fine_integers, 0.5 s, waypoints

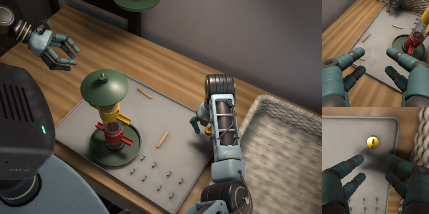R 557 -137 70, -1 0 -100, 2 -100 0, 36, tips 19 -26 131, 19 26 131, -19 26 131, -19 -26 131. L 463 318 220, 36 -70 -62, -89 -46 0, 34, tips 19 26 131, 19 -25 131, -19 -26 131, -19 26 131. Base. Camera -5 -303 970, 50 31 -81, 54 -84 1
55708,-13661,6958,-31399,-299,84,3623,1857,-2646,13107,1857,2597,13127,-1857,2609,13108,-1857,-2609,13109,46274,31764,21972,21108,-12912,10308,3443,1856,2550,13111,1857,-2513,13087,-1857,-2559,13109,-1857,2585,13112,0,0,0

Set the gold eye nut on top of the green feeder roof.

57279,-13105,1788,-31408,-429,113,3711,1857,-2702,13110,1857,2683,13166,-1857,2678,13142,-1857,-2677,13143,46282,31753,21970,21112,-12917,10306,3422,1856,2579,13112,1857,-2498,13089,-1857,-2605,13072,-1857,2594,13076,7,11,0
